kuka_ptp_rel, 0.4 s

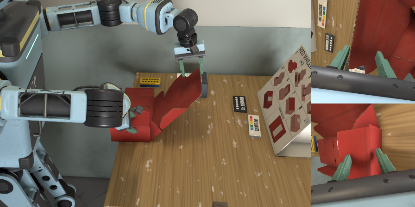R joints 100 15 -124 112 36 -41 131, 394 42 87, 38 46 -81, 5 -88 -47, 57. L joints 101 13 -93 48 89 -83 -61, 634 139 247, 16 -2 -99, -98 12 -16, 60. Torso joints 519. Base. Camera 412 -1010 917, 6 82 -58, 100 -8 -1

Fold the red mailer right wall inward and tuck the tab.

R: PTP_REL {A1 0.11, A2 0.04, A3 0.09, A4 0.27, A5 -0.11, A6 -0.27, A7 0.11}
R: GRIP(56.3)
L: PTP_REL {A1 -1.87, A2 2.32, A3 -3.04, A4 5.56, A5 -0.44, A6 4.49, A7 3.48}
